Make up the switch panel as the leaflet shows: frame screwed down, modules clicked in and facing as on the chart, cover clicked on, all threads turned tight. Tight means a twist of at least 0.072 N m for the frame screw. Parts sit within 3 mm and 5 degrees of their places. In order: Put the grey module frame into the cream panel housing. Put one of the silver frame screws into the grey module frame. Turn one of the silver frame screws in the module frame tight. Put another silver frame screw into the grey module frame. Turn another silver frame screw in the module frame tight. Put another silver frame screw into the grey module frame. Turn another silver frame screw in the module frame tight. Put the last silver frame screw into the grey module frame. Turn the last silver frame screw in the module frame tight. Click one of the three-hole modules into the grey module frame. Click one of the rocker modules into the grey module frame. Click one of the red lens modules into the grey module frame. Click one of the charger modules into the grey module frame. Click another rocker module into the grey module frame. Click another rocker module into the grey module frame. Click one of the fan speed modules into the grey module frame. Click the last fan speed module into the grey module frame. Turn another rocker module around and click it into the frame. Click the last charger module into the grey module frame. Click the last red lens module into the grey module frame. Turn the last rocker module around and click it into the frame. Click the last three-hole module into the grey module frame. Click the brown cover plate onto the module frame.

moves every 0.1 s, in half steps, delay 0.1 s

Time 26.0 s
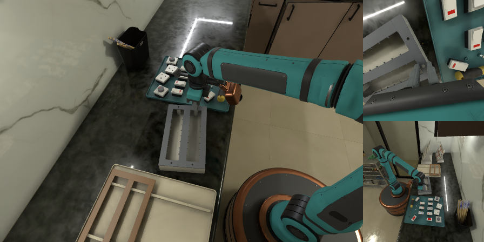C555 R509660375500600500514500599018

R502500498502358500500
R502500498502356500500
R503500497502356501500
R502498496500356500500
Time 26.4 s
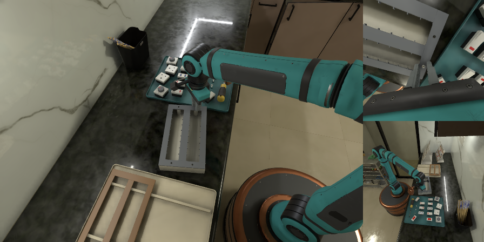C555 R509661375500600500438500579018

R502498497500358500500
R502498499500358500500
R502498499501356502500
R501498497501356502500
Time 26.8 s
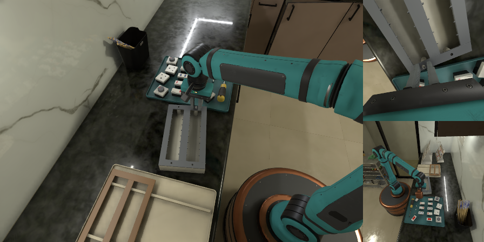C555 R509661375501600500400501510018

R502496498500356502500
R502496498500358502500
R503496499500358500500
R501498498500356500500
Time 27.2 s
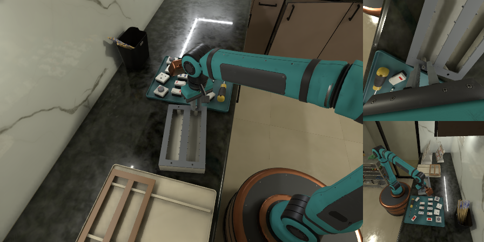C555 R509661375500600500424500434018

R501498498500356500500
R502498499498356501500
R502496499498358501500
R502496500498358500500
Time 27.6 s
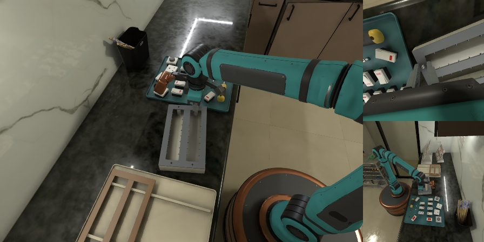C555 R509661375500600500496500400018

R502496498500356500500
R502498498500356500500
R501498498500356500500
R501498498500356500500
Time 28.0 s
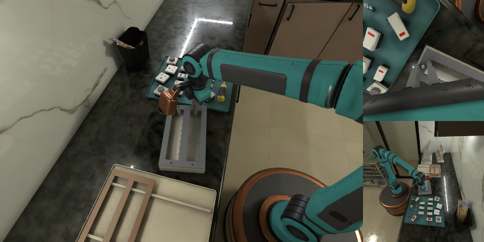C555 R509661375500600501570500428018

R501498499500358500500
R502498499499358498500
R502496499499358498500
R502496498500356498500
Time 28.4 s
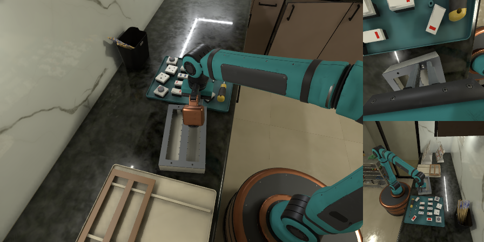C555 R509661375500600500600500501018

R502498498500372500500
R503498497500414500500
R501498498
hold
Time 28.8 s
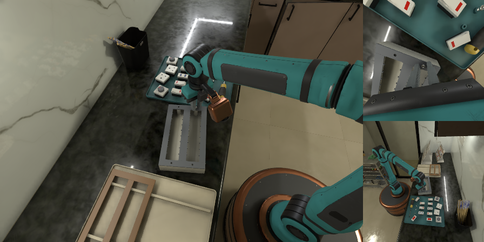C555 R509661375500600500584500555018

hold
hold
R501498498500500500482
hold
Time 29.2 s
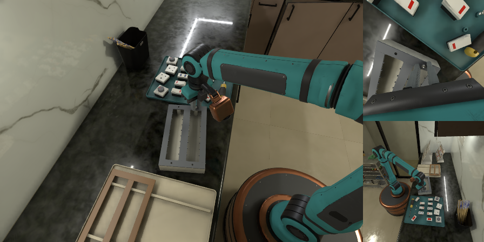C555 R509661375500600500583500556008

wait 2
R501498498500504500500
R501498498500538500500
R501498498500582500500
R501498498500618500500
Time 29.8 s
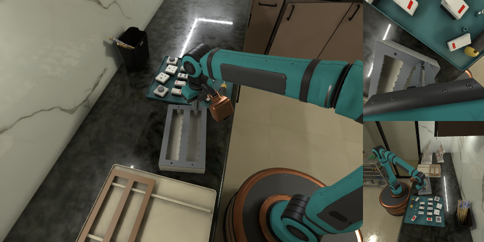C555 R509661375500600500588500548008

R503498499500636500500
R502498499500642502500
R502498498500644502500
R504498497500644502500
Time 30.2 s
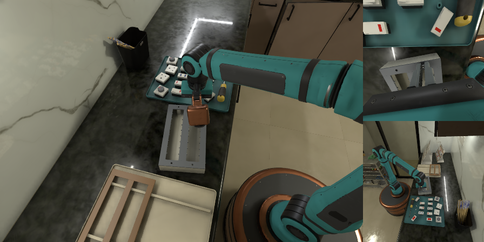C555 R509661375500600500597500474008

R504498499500644500500
R503496498500644500500
R503496497500644500500
R504496498502644501500
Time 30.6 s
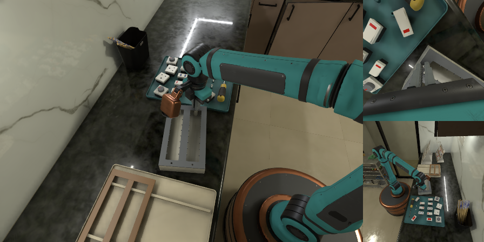C555 R509661375500600499548499412008

R503496497502644501500
R505496497502644500500
R504496498502644498500
R503496497500644498500
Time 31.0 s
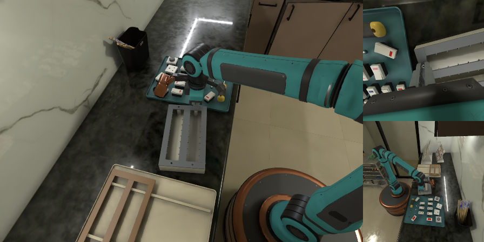C555 R509661375499600500469500405008

R503496497500644500500
R502496496500644500500
R503496497501644499500
R502496497501644498500
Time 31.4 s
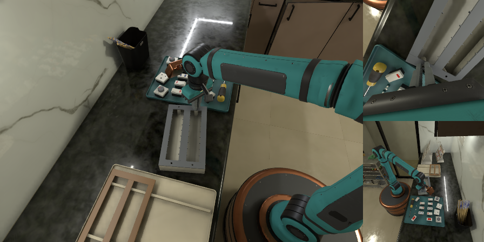C555 R509661375499600500409499458008

R501496496501644498500
R501496496500644500500
R502496496500642500500
R501496498500642500500
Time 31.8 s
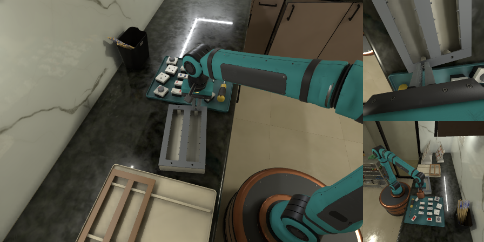C555 R509661375500600500407500537008

R501496497500644500500
R500496497500644500500
R500496497499644502500
R499496497499644502500
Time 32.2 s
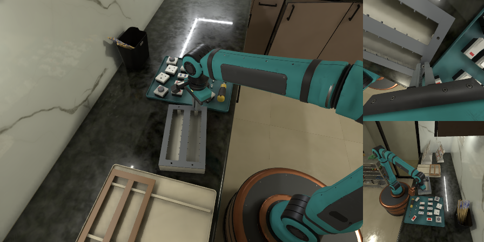C555 R509661375500600501463499593008

R499496498499644502500
R500496498498630502500
R500496498498590500500
hold
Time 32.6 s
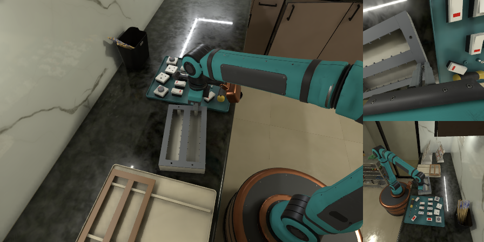C555 R509661375500600501539499592008

hold
hold
R501496497501500502500
hold
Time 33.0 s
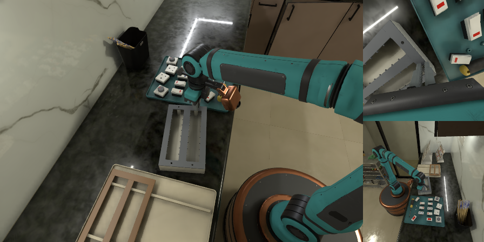C555 R509661375501600500550500586008

hold
R501496497500500500510
hold
R502496499500498500500
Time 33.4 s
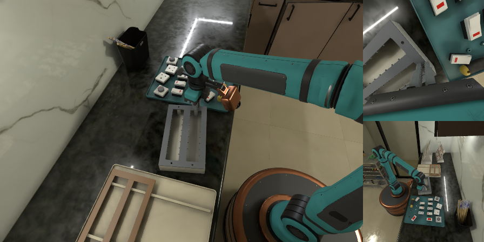C555 R509661375500600500551500586018

R502498499500466500500
R502498499500422500500
R501498497500382500500
R501496497500360500500
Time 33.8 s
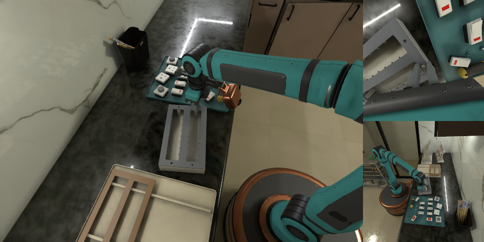C555 R509661375500600500529500596018

R502496498500354502500
R502496498500352502500
R502498498500352500500
R501498498502352501500
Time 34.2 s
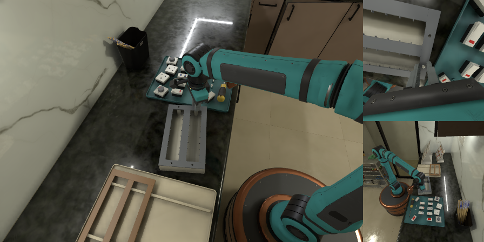C555 R509661375500600499450500587018

R501498498502352501500
R501496499501354501500
R502496499500354500500
R502496499500354500500
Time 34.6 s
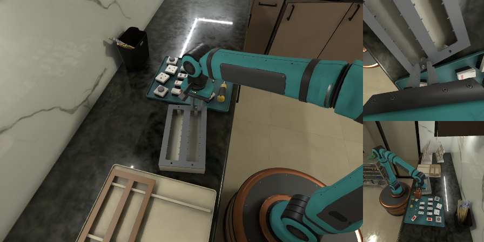C555 R509661375500600500402500521018

R502498498500352500500
R502498498500352502500
R503498497499352502500
R503498499499354502500
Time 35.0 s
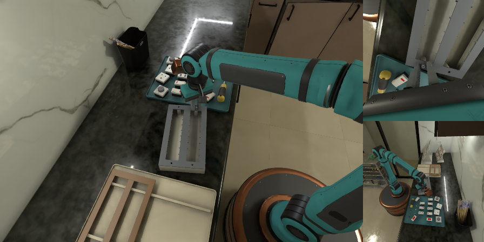C555 R509661375501600500419500442018

R501496499499354501500
R502496499500354500500
R501496497500352500500
R502498498500352500500
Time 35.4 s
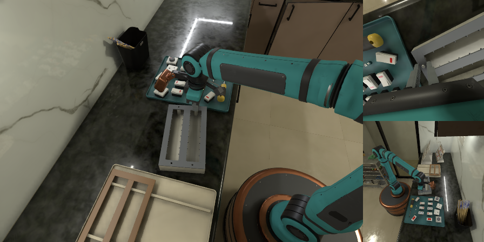C555 R509661375500600500488500401018

R502498498498352500500
R502498498498354500500
R503498499499354502500
R501498498499354502500
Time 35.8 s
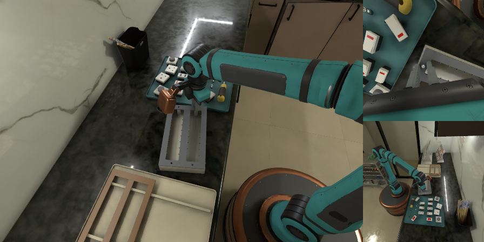C555 R509661375500600500566500425018

R501496499500352500500
R502496499500352500500
R502496499499352498500
R502498498500354498500
